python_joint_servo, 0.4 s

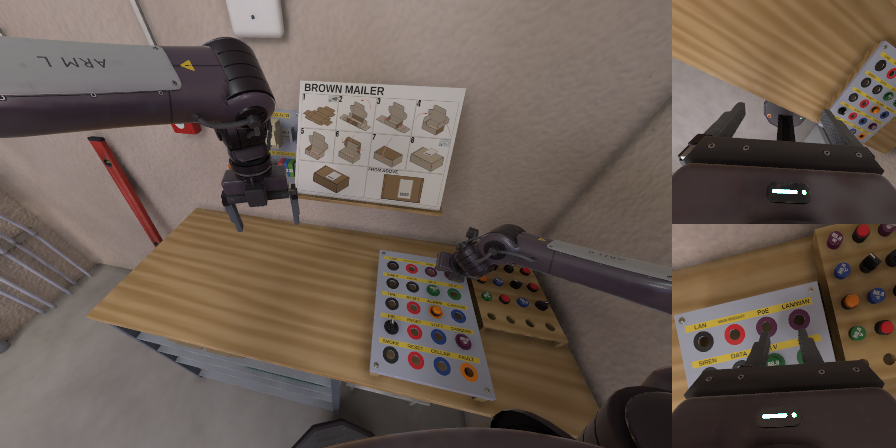R joints 71 81 -96 106 -47 -32 -44, 485 -445 129, 42 -25 -87, -50 -87 0, 40. L joints 132 13 -120 86 -75 41 157, 514 65 400, 0 0 -100, 0 -100 0, 110. Torso joints 868. Base. Camera 137 -17 734, 71 -13 -69, -18 -98 0
right.servo_j([1.243, 1.412, -1.673, 1.858, -0.823, -0.567, -0.761])
right.gripper.move(0.040)
left.servo_j([2.296, 0.234, -2.087, 1.499, -1.317, 0.720, 2.741])
left.gripper.move(0.110)
torso.move(0.868)
base.move(0.000, 0.000, 0.000)

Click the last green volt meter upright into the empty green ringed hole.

right.servo_j([1.364, 1.271, -1.710, 1.398, -0.905, -0.158, -1.139])
left.servo_j([2.299, 0.236, -2.087, 1.500, -1.319, 0.722, 2.740])
torso.move(0.867)
